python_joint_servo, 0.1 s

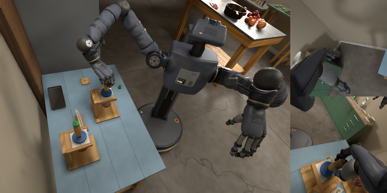R joints 19 134 -35 103 -12 75 85, 322 -451 267, 0 0 -100, 32 95 0, 19, tips 15 30 124, 24 64 125, 6 64 125, -10 42 56, -22 41 51. L joints 118 19 -72 70 -103 101 -132, 594 85 450, 0 0 -100, -100 0 0, 96, tips 15 12 123, 21 -106 124, 4 -106 125, -13 -107 122, -28 -104 102. Torso joints 575. Base. Camera 904 -267 915, -65 4 -76, -16 97 19
right.servo_j([0.337, 2.340, -0.603, 1.798, -0.214, 1.313, 1.484])
right.gripper.move(0.019)
right.move_thumb(0.015, 0.030, 0.124)
right.move_index(0.024, 0.064, 0.125)
right.move_middle(0.006, 0.064, 0.125)
right.move_ring(-0.010, 0.042, 0.056)
right.move_little(-0.022, 0.041, 0.051)
left.servo_j([2.064, 0.332, -1.262, 1.216, -1.798, 1.760, -2.302])
left.gripper.move(0.096)
left.move_thumb(0.015, 0.012, 0.123)
left.move_index(0.021, -0.106, 0.124)
left.move_middle(0.004, -0.106, 0.125)
left.move_ring(-0.013, -0.107, 0.122)
left.move_little(-0.028, -0.104, 0.102)
torso.move(0.575)
base.move(0.000, 0.000, 0.000)

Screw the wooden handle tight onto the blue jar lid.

right.servo_j([0.542, 2.378, -0.714, 1.946, -0.315, 1.052, 1.909])
right.gripper.move(0.004)
right.move_thumb(0.017, 0.049, 0.118)
right.move_index(0.022, 0.055, 0.122)
right.move_middle(0.006, 0.056, 0.121)
right.move_ring(-0.010, 0.042, 0.057)
right.move_little(-0.021, 0.041, 0.051)
left.servo_j([2.062, 0.334, -1.262, 1.218, -1.799, 1.759, -2.301])
